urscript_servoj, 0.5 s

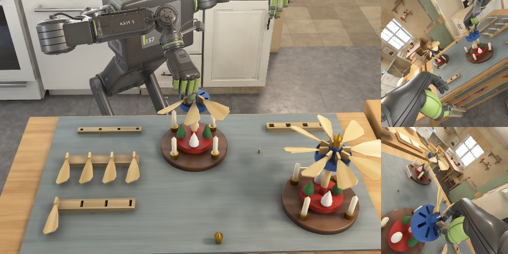R joints 121 40 -98 114 72 -86 71, 493 -150 220, 12 -15 -98, 99 0 12, 5, tips 15 33 124, 15 61 125, 6 44 67, -10 41 59, -21 40 54. L joints 109 70 -57 115 106 -97 23, 360 269 310, 0 0 -100, -87 49 0, 32, tips 15 -23 124, 24 -71 125, 6 -70 126, -10 -40 66, -21 -39 60. Torso joints 358. Base. Camera 1348 -704 1008, -63 42 -66, 55 83 0
servoj([2.1136, 0.7037, -1.7135, 1.9937, 1.2582, -1.5010, 1.2403]) # right
rq_move(243) # right
set_thumb([0.015, 0.033, 0.124]) # right
set_index([0.015, 0.061, 0.125]) # right
set_middle([0.006, 0.044, 0.067]) # right
set_ring([-0.010, 0.041, 0.059]) # right
set_little([-0.021, 0.040, 0.054]) # right
servoj([1.9042, 1.2241, -0.9970, 2.0119, 1.8575, -1.6921, 0.4024]) # left
rq_move(169) # left
set_thumb([0.015, -0.023, 0.124]) # left
set_index([0.024, -0.071, 0.125]) # left
set_middle([0.006, -0.070, 0.126]) # left
set_ring([-0.010, -0.040, 0.066]) # left
set_little([-0.021, -0.039, 0.060]) # left
set_torso([0.358])
set_base([0.000, 0.000, 0.0000])

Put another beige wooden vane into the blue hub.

servoj([2.1618, 0.7834, -1.6682, 1.9624, 1.3273, -1.5049, 1.0877]) # right
rq_move(240) # right
set_thumb([0.015, 0.031, 0.124]) # right
set_middle([0.006, 0.043, 0.073]) # right
set_ring([-0.010, 0.041, 0.066]) # right
set_little([-0.022, 0.040, 0.058]) # right
servoj([1.9029, 1.2256, -0.9974, 2.0165, 1.8569, -1.6898, 0.4047]) # left
set_middle([0.006, -0.071, 0.126]) # left
set_little([-0.022, -0.039, 0.059]) # left
set_torso([0.359])
set_base([0.000, 0.000, -0.0001])
